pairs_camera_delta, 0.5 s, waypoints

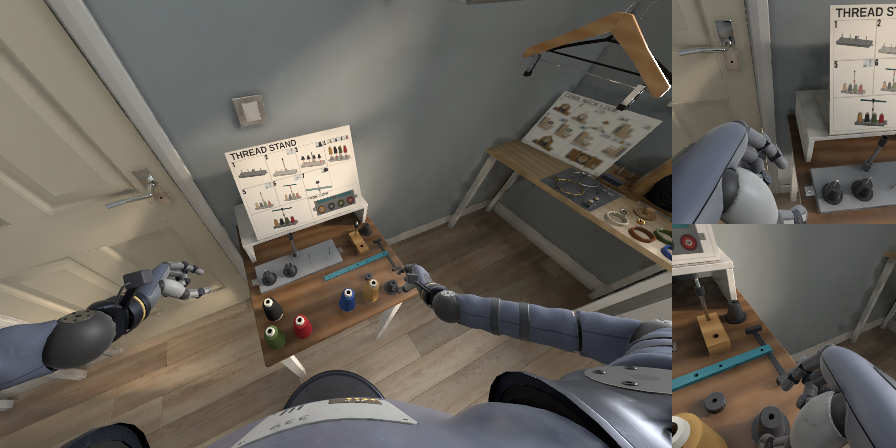R 208 188 748, -48 38 79, 41 -71 58, 32, tips 15 14 125, 15 78 125, 6 44 74, -10 40 66, -22 39 60. L -319 134 530, 47 26 84, 59 62 -52, 27, tips 15 -18 124, 15 -76 125, 6 -43 74, -10 -40 66, -21 -40 59. Base. Camera 766, 0 -63 -77

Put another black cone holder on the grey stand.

R: position x=-7 y=+19 z=+26 rotation rx=+0.5 ry=+0.3 rz=+0.4 grip=-10 thumb thumb_x=+0 thumb_y=+7 thumb_z=+0 index index_x=+0 index_y=-8 index_z=+0 middle middle_x=+0 middle_y=+0 middle_z=+0 ring ring_x=+0 ring_y=+0 ring_z=+0 little little_x=+0 little_y=+0 little_z=-1 | L: position x=+0 y=+0 z=+0 grip=+1 thumb thumb_x=+0 thumb_y=+0 thumb_z=+0 index index_x=+0 index_y=+0 index_z=+0 middle middle_x=+0 middle_y=+0 middle_z=+0 ring ring_x=+0 ring_y=+0 ring_z=+0 little little_x=-1 little_y=+0 little_z=-1 | base forward=+0 left=+0 turn_left=+0.0
